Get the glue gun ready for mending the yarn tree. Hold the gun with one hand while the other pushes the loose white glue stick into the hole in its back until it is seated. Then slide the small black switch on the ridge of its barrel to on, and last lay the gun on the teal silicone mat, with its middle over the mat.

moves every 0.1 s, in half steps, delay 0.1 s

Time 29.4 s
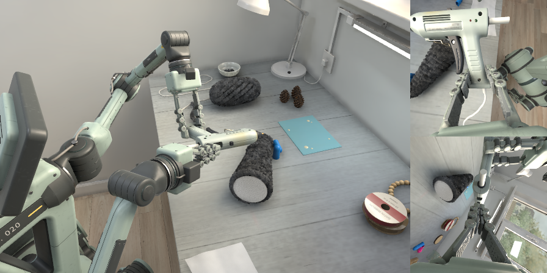C539 R500613378556537574508409540000e434640271 L486626414515584447416482449036e424630483

R527510525500508500500
R525508518
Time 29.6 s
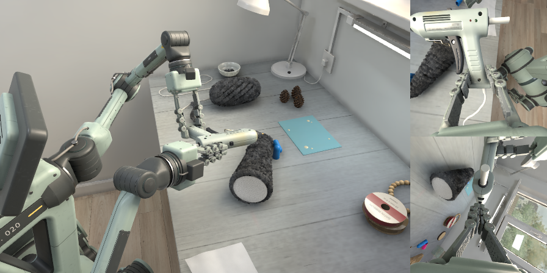C539 R504615381561537570510409539000e436640274 L486626414515584447416482449036e424630483

R519506515
R518504512 L500498500498502498500
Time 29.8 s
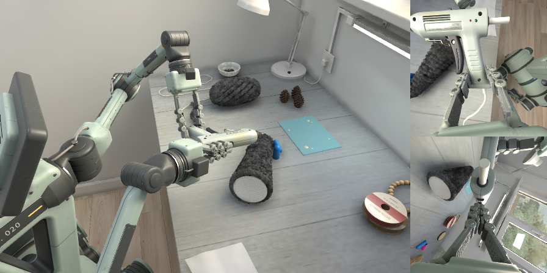C539 R507616383562537570510408539000e437639276 L486626414515584447416482449036e424630483

R518504512 L500498500498504498500
R516504510 L500498500499506496500
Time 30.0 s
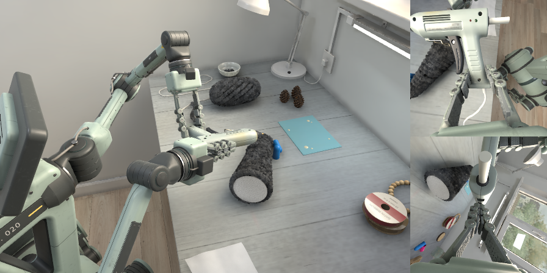C539 R509616385562537570510408539000e437639278 L486626414515584447416483449036e424630483

R516504510 L498498498497510495500
R513502507 L498498498497510495500
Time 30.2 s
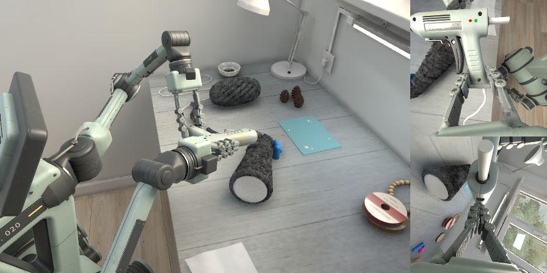C539 R511617386562536570510408539000e438639279 L486626414515584447415483450036e424630483

R511504507500502500500 L497496497499512494500
L495496497499512496500
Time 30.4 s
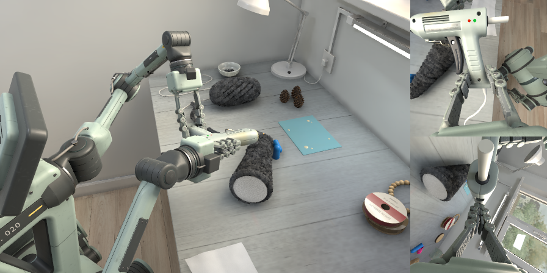C539 R512617386562537570510408539000e438638280 L487626414515583447415483450036e424630483

hold
hold
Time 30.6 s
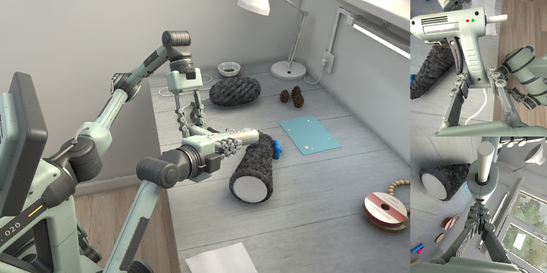C539 R512617387562536569511408539000e438638281 L487626414515584447415484450037e424630483

R501500496500500500520
R500498492
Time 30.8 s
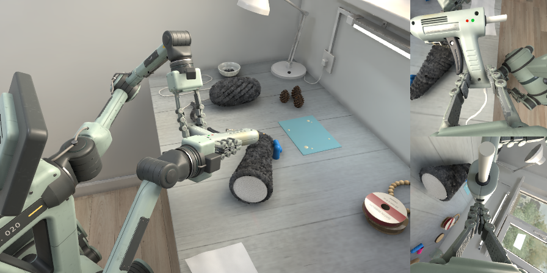C539 R512617387562537569511408539000e438638281 L487626414514583447415483451037e424630483

R496494483496504501500 L498498498
R492492473491508502500 L505500503499504496500
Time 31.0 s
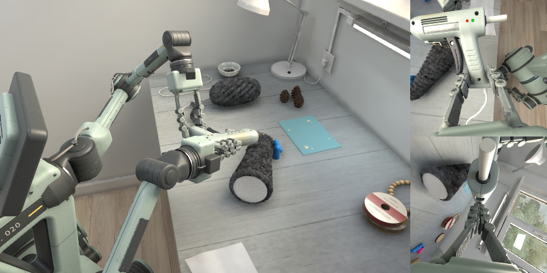C539 R512617386562537570511408539000e438638280 L486626414514583447414484452037e424630483

R490486465489514504500 L520502513502498498500
R488486460484518507500 L537506525504492501500
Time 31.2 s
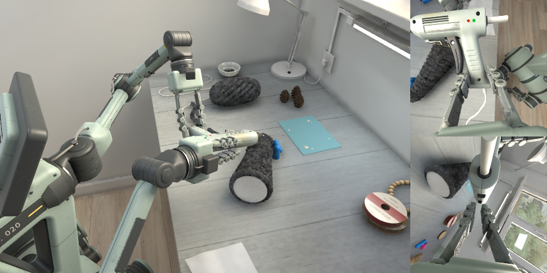C539 R511616383563539567512410541020e437636278 L487626414514583446413484454036e424630483

R490486461480518508500 L557510538506490501500
R492488463477520509500 L572514545508486500500
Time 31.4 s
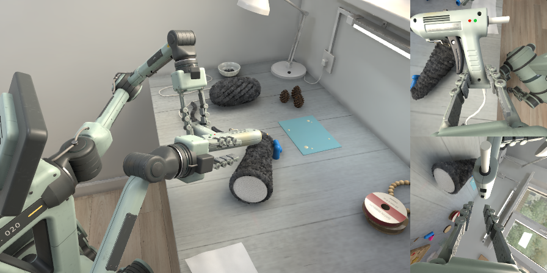C539 R510614379567544560517413545026e437631277 L491627417514584448414484451036e426630483

R495490468480518508500e496454507 L583516552510484500500e543494491
R495492476487514505500 L586516554512484501500
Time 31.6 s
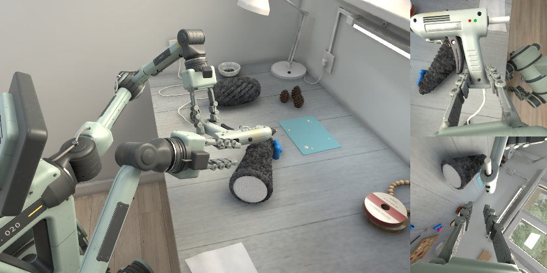C539 R509613374569551551524417551026e436625276 L499628422516586452417485446036e429628482

R497496487493508505500 L588516555512484503500e546488486
R497498493496504501500 L588514555512482501500e542480485
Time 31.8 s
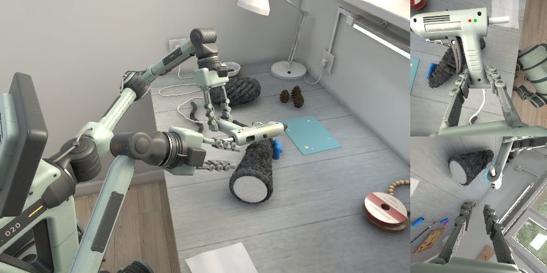C539 R509612372571555544528421554026e436622277 L508630428517588456420486441036e435628480

L588516557510482500500
L588516557510484500500
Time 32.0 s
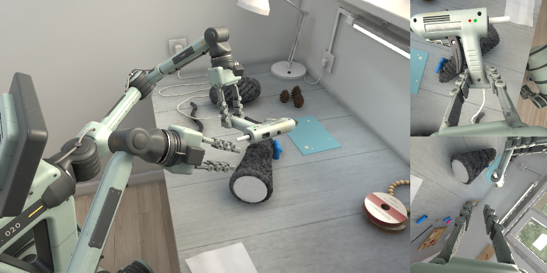C539 R508612371571557542530422555026e436620277 L518632434518591462425488435036e440626479

L590514557513484499500
L585514552513484499500
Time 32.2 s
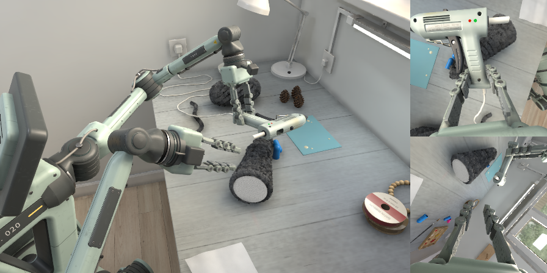C539 R508612371571556542530422555026e436620277 L527634440519592466429489431036e447626476

L563510539508488500500
L541506526506492499500
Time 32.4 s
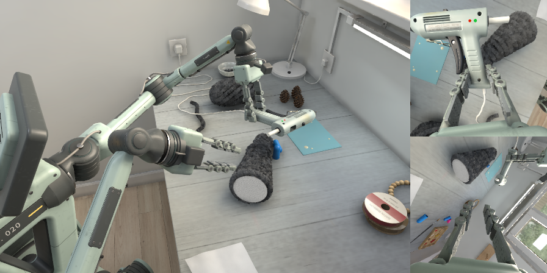C539 R508612371571556542530422555026e436620277 L537636446520594471433491426036e456629471

R498498500 L531502519505492497500
L531502517505494497500e527506480
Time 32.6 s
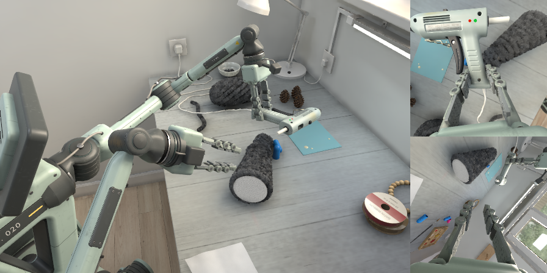C539 R508612371571556542530422555026e436620277 L542638449520594474436492424036e462631468

Re498498500 L531502519504494499500e525498479
L534504522504494499500e526492477
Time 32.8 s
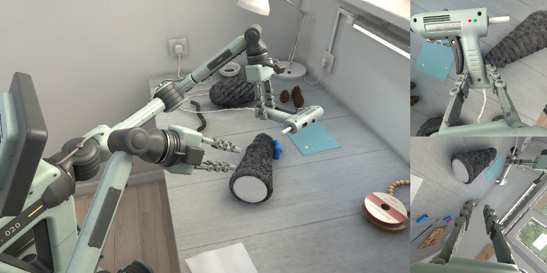C539 R508612371571556542530422555026e436620277 L545638451521595476438494422036e465632466

L554508535506490499500e541488462
L568518542510488500500
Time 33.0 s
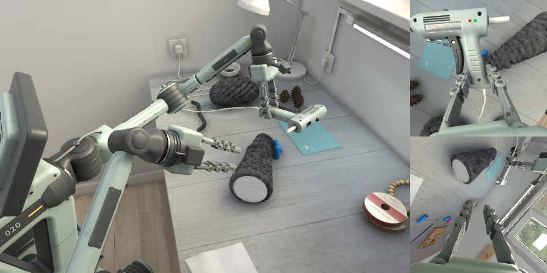C539 R508612371571556542530422555026e436620277 L549639454520595478440495420036e468631463

L563530537510488500500
L547538529509492498500
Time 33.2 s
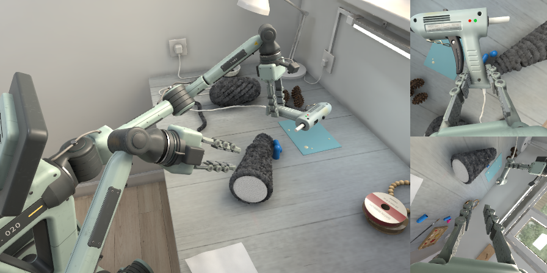C539 R508612371571556542530422555026e436620277 L556641458520596482444496418036e474630457

L529548519505494497500
L514558509
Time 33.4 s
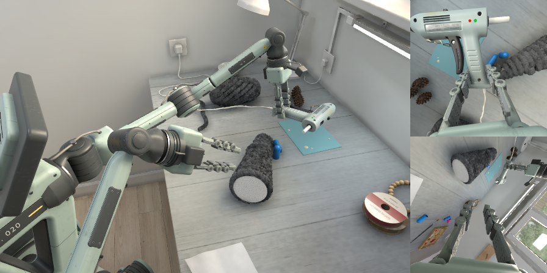C539 R508612371571556542530422555026e436620277 L561645462520597485446498416036e478629453

L505562505
L502560500
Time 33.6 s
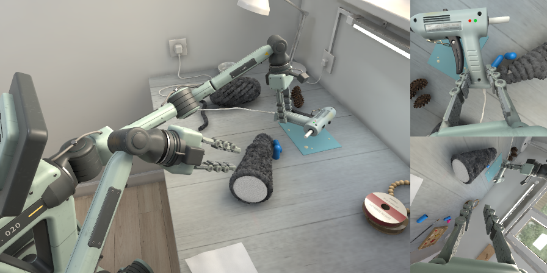C539 R508612371571556542530422555026e436620277 L563652463520597487448499415036e476631455

L500556500
L498548500
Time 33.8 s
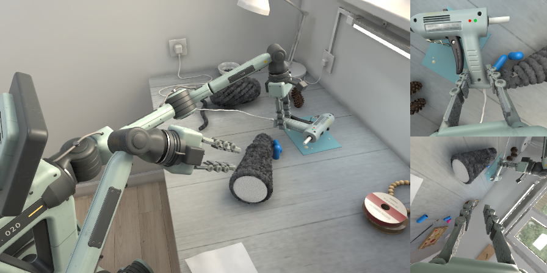C539 R508612371571556542530422555026e436620277 L563659463521597487448499415036e474634458

L498536502
L500524500
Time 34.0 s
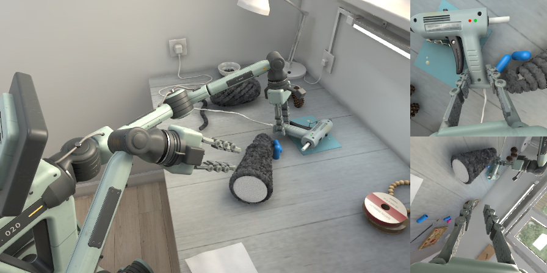C539 R508612371571556542530422555026e436620277 L563664463520597487448499415036e471635460

L500512500
L500504500
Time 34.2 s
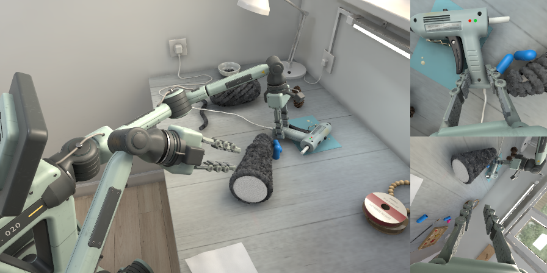C539 R508612371571556542530422555026e436620277 L563668463520597486448499415036e470635461

hold
hold
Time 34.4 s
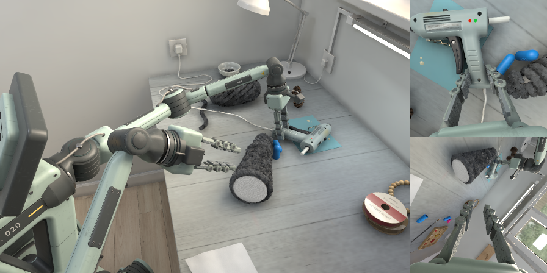C539 R508612371571556542530422555026e436620277 L563669463521597486448499415036e470635462

L500500500502500500510
L500500500502500500509
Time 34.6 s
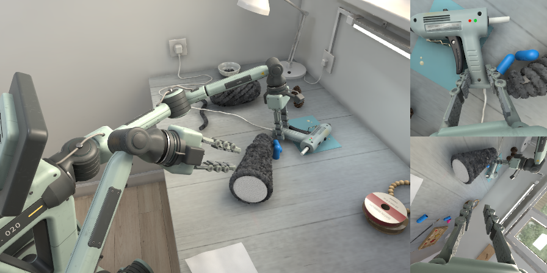C539 R508612371571556542530422555026e436620277 L563669463521597487448500415036e470635462

hold
hold
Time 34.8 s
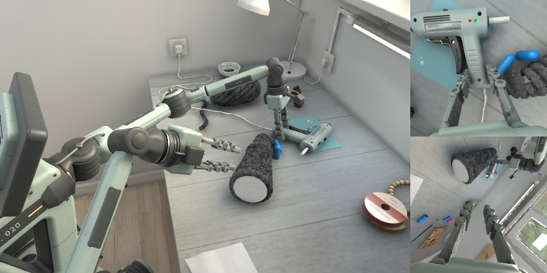C539 R508612371571556542530422555026e436620277 L563669463521597487448500415036e470635462

hold
hold
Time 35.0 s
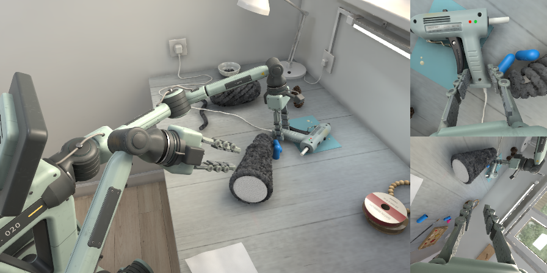C539 R508612371571556542530422555026e436620277 L563669463521597487448500415045e470635462

hold
L500498500498498502500
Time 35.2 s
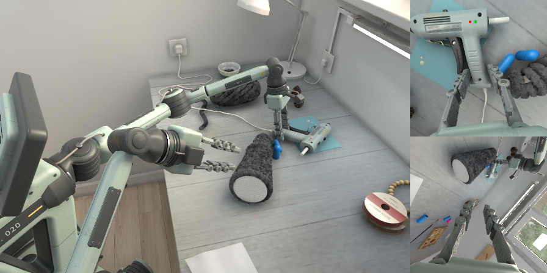C539 R508612371571556542530422555026e436620277 L563669463521597487448500415045e470635462

L500494502
L497488503500496500500
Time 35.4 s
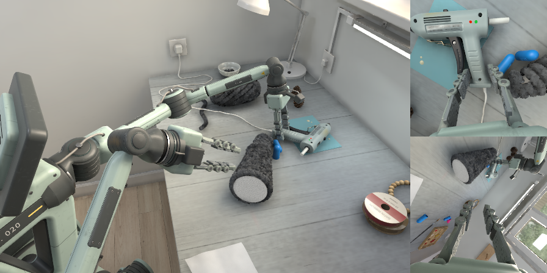C539 R508612371571556542530422555026e436620277 L563669463520597486448499414045e470635461

L497478505500494500500
L494468507
